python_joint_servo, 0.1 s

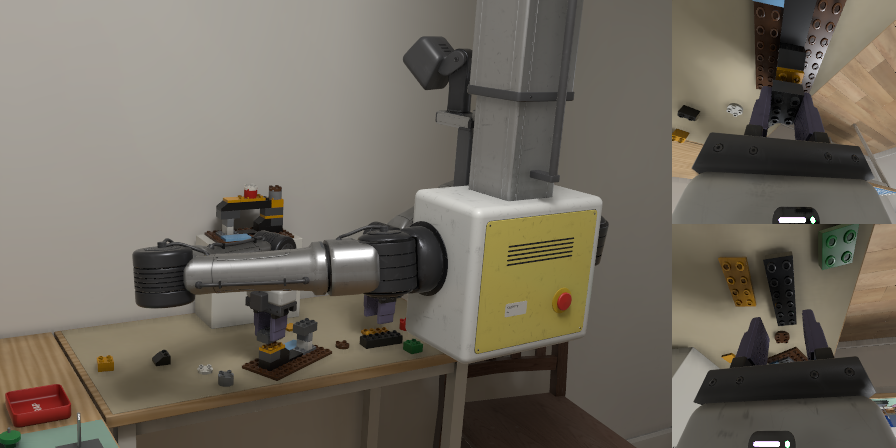R joints 97 17 -109 117 -92 71 10, 385 -6 73, 0 1 -100, -100 1 0, 43. L joints 80 67 -90 134 80 -86 -1, 366 279 85, 1 0 -100, -93 -37 0, 30. Torso joints 421. Base. Camera -1098 1057 734, 82 -52 -24, -52 -85 5
right.servo_j([1.691, 0.296, -1.911, 2.048, -1.607, 1.242, 0.180])
right.gripper.move(0.043)
left.servo_j([1.388, 1.173, -1.567, 2.340, 1.402, -1.497, -0.022])
left.gripper.move(0.030)
torso.move(0.421)
base.move(0.000, 0.000, 0.000)

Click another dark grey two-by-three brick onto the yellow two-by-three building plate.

right.servo_j([1.664, 0.313, -1.944, 2.055, -1.651, 1.221, 0.207])
left.servo_j([1.375, 1.156, -1.574, 2.338, 1.388, -1.492, 0.019])
left.gripper.move(0.000)
